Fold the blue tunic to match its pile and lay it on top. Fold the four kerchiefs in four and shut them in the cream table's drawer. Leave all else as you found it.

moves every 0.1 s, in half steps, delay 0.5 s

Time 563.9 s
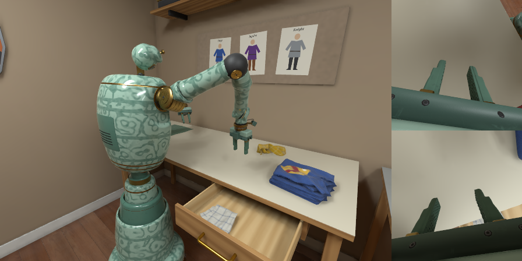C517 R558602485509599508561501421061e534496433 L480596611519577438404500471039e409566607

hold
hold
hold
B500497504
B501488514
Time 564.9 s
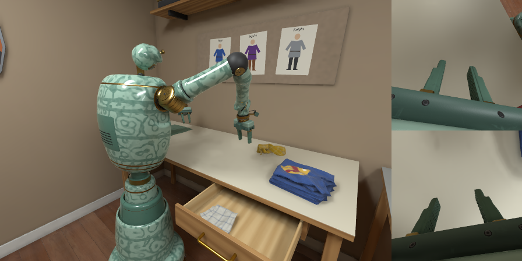C517 R568596504517598512556500417061e540494448 L479596611519576438404500470039e409566605

B504460546
B502468536
B501479523
hold
hold
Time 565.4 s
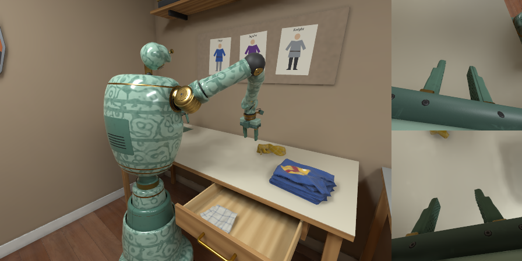C517 R582596517514598514569501427061e565494458 L476596608529576443411500455039e408566590

hold
hold
hold
R506512503502500498496
R513524508503500496489
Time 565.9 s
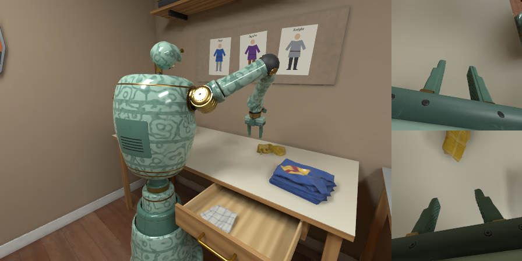C517 R589596526513598516575501434061e575494464 L475596606534577446416500446039e408566583

R520540513505500495500
R526550516507500495494
R530554516507500493500
R530556516507500493493
R530556518507500493500
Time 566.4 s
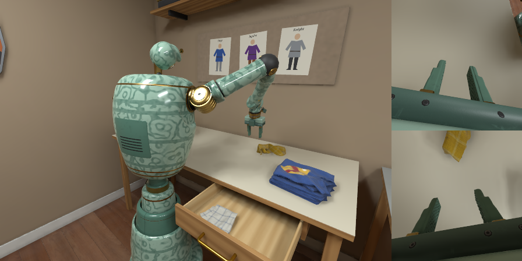C517 R589597526513598516575501434057e575494464 L475596606534576446415500447039e408566583

R530554516507500493497
R524542514507500495500
R517530508505500495500
R507514505
R502502500
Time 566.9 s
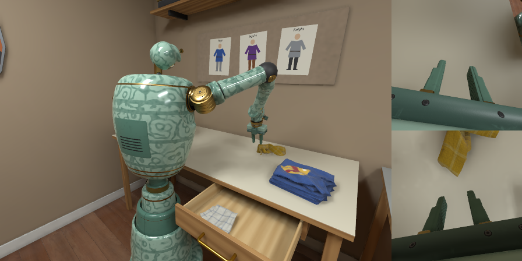C517 R596610531518596521575500434037e578503472 L475596606534577446415500447039e408566583

R500498500502500500500
hold
R502502500
R507520507
R514536514500500500497
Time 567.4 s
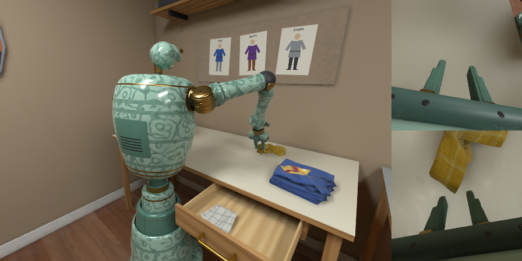C517 R601621534523594525575500434034e580511478 L475596606534576446415500447039e408566583

R518544517
R516542516
R509526509
hold
hold
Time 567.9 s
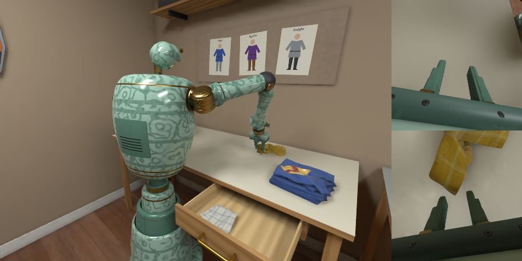C517 R602623535522594526575500434034e580513479 L475596606534576446415500447039e408566583

hold
hold
hold
hold
R500500500
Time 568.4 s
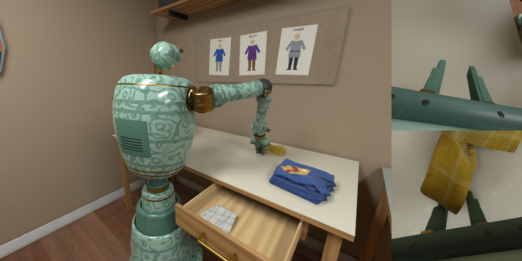C517 R605631539522594526575500434031e579520485 L475596606534576446415500447039e408566583

hold
R500502500
R500502500500500500495
hold
R500500500
hold
R500502500500500500494
hold
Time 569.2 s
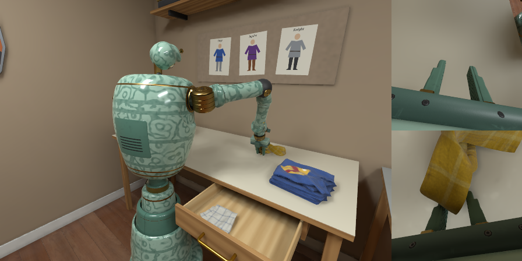C517 R605632539522594526575500434031e579520485 L475596606534576445415500447039e408566583

R500502500500500500492
hold
hold
hold
R500502500502500500496
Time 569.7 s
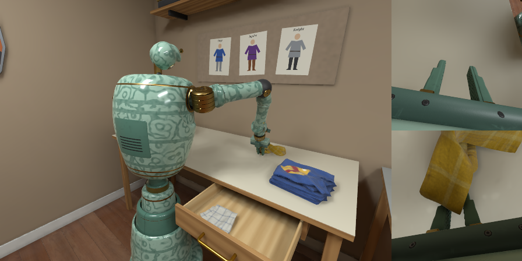C517 R605632539522594526575500434020e579521486 L475596606534576446415500447039e408566583

hold
R500500500500500500500
hold
R500502500
hold
hold
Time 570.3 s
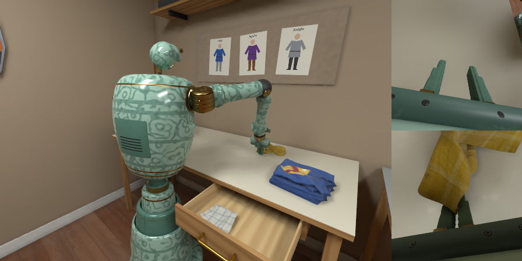C517 R605632539522594526575501434006e579521485 L475596606534576445415500447039e408566583

hold
hold
R500500500
hold
hold
R500502500
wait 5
R500500500
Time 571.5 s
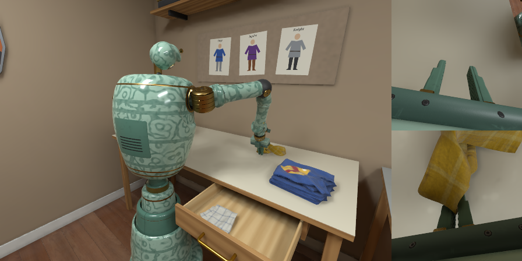C517 R605632539522594526575500434006e579521486 L475596606534576445415500447039e408566583

hold
R500502500
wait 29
R500500500500500500495
hold
R498502500
hold
hold
hold
hold
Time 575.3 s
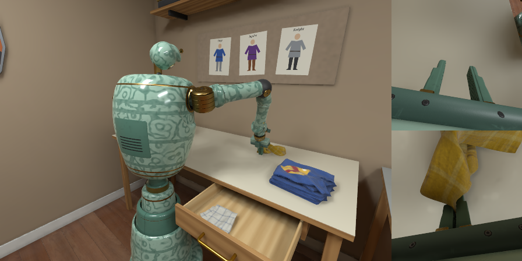C517 R605632539522594526575500434002e579521486 L475596606534576445415500447039e408566583

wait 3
R496492499 L500498498503498494500
R492480501 L498494498506496489500
R490466501500498498500 L497490495509492481500
R486458500 L497488495512490475500
R486454502502498498500 L497488494512490473500
R486454502502496498500 L497488494512490473500
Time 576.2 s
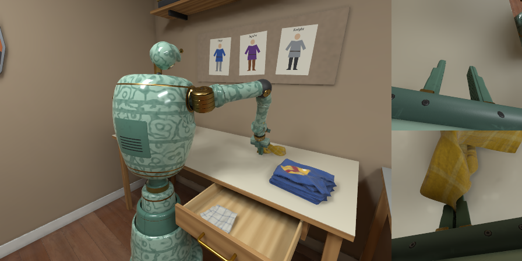C517 R605632539523594526575500434002e579521486 L475596606534576445415500447039e408566583

R484452502500496498500 L497488495512490473500
R479450503500498498500 L496488497512492473500
R475444507502492498500 L496488497508494475500
R468438510504486499500 L496488497503498476500
R460430513506482499500 L496488497501502478500
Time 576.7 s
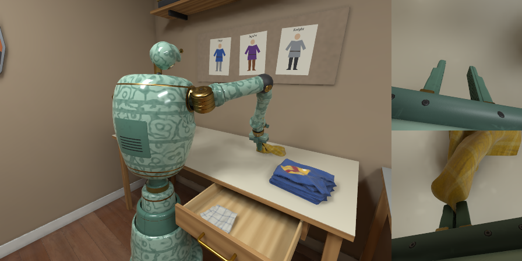C517 R602622539523593527576500435002e579512481 L474593605554572457422523441039e398578577

R456428514506480499500 L496488497499502478500e506518483
R453424516506478501500 L496488499499502480500
R453424516506478501500 L498488500499504480500
R453422516508478499500 L496488501499504478500
R453422516508478499500 L496488499499504478500
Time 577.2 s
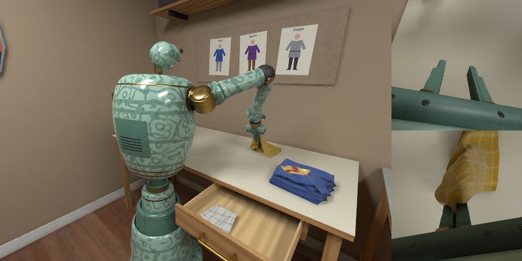C517 R595606541523592532581500442002e577501474 L473590605572560465434545440039e395586569

R451422517506478499500 L496490499499504480500
R453424516506478499500 L496488499499502480500
R453422516508478501500 L494488499499502480500
R451420515508478501500 L494488499499504480500
R451422515506478499500 L494488499499504480500
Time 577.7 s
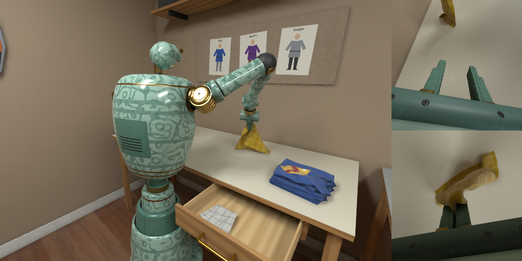C517 R583585545516589542591502460002e572490464 L472587605582543462442557441039e396590566

R451424515506478499500 L494488501499504478500
R451422515508478501500 L496488501499504478500
R451424517508478501500 L496488499499502480500
R447430521508478499500 L498488498499502480500
R442434524506480499500 L502488498499500478500
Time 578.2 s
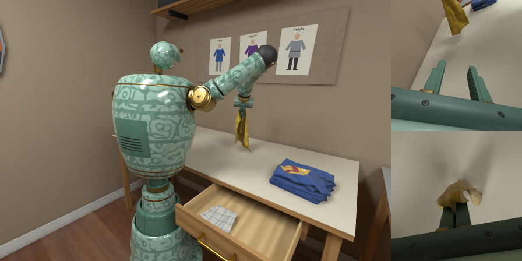C517 R570563549507586550598504479002e569485455 L471584605587526458452567443039e397591564

R437438530506480501500 L505488497499500478500
R433444531508480501500 L507488495497500477500
R431446533508480499500 L509488495497498477500
R431446533506480499500e493490533 L509488495499498478500
R430446535506480501500e507506537 L507488495499498478500
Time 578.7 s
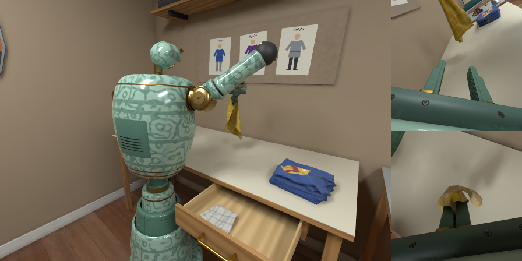C517 R556543554497583556600503500002e566482453 L470581605589508456465575443039e399593562

R432448535508480501500e508510542 L507488495499498480500
R433448533508480501500e504506543 L509488495499498480500
R431446533508482499500e500504546 L509488495499498478500
R429446532508480499500e498508554 L507488495499498478500
R433450531506480501500e494508554 L507488495499500478500
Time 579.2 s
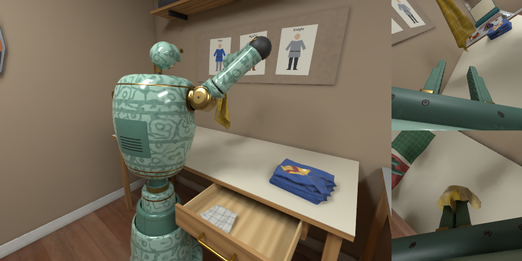C517 R537528563487580559598502519002e564479462 L472577604589488457483579442039e404595558

R448460525506484501500e494504544 L505492497500500484500
R461470519506490501500e495506534 L505494497500498488500
R479482509504494501500e499506520
hold
L500498500
